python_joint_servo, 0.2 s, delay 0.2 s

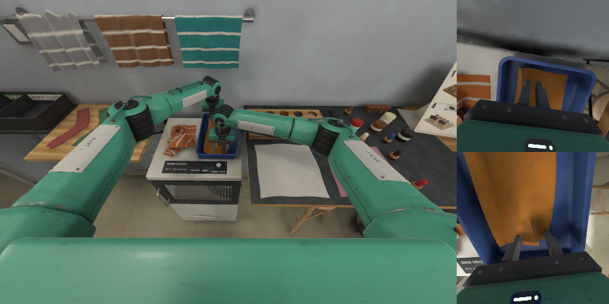R joints 73 12 -89 80 -104 79 -112, 605 42 796, 0 11 -99, -1 -99 -11, 49. L joints 81 6 -94 41 82 -73 36, 810 80 824, 15 0 -99, -1 -100 -1, 12. Torso joints 603. Base. Head 0 52. Camera 132 0 1387, 61 0 -79, 0 -100 0
right.servo_j([1.268, 0.217, -1.548, 1.400, -1.817, 1.372, -1.949])
right.gripper.move(0.049)
left.servo_j([1.410, 0.110, -1.634, 0.718, 1.427, -1.273, 0.626])
left.gripper.move(0.012)
torso.move(0.603)
base.move(0.000, 0.000, 0.000)
head.move(0.002, 0.906)

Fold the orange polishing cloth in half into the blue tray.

right.servo_j([1.264, 0.204, -1.548, 1.391, -1.817, 1.368, -1.944])
left.servo_j([1.410, 0.110, -1.633, 0.717, 1.428, -1.273, 0.625])
